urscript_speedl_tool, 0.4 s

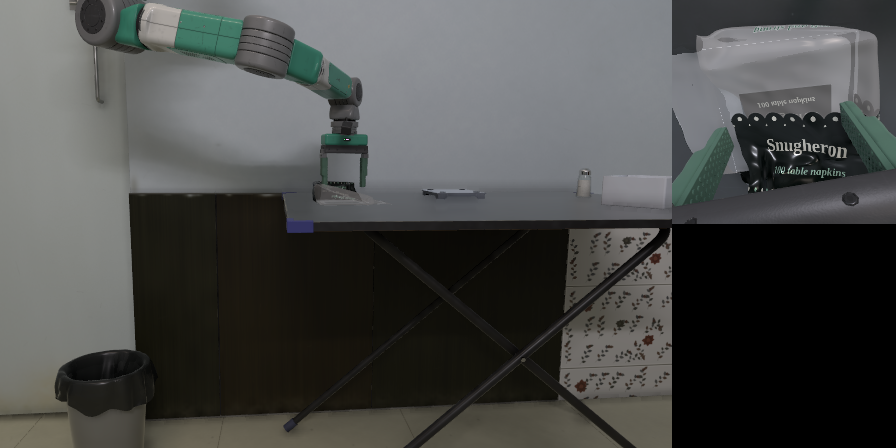R 20 72 1349, 0 100 0, -96 0 -28, 90. Base. Camera 874, 0 13 99, 100 -1 0

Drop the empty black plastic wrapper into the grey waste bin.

speedl(in_tool([-0.003, -0.001, 0.087, 0.00, -0.01, -0.01]), a=5)
rq_move(47)
set_base([0.000, 0.000, 0.000])
